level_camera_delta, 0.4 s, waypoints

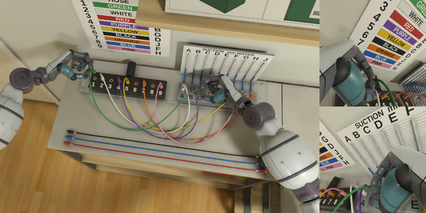R 154 997 439, -85 51 11, 16 5 99, 0, tips 22 50 134, 28 66 136, 9 56 78. L -270 949 504, 90 41 -14, -15 -1 -99, 0, tips 22 -49 134, 28 -66 137, 9 -56 79. Base. Camera 1094, -1 94 35, 100 1 0

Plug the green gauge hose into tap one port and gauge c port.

R480508502500500500500t504512493i502489493m500500500 L500499500t504488494i503512492m500500500
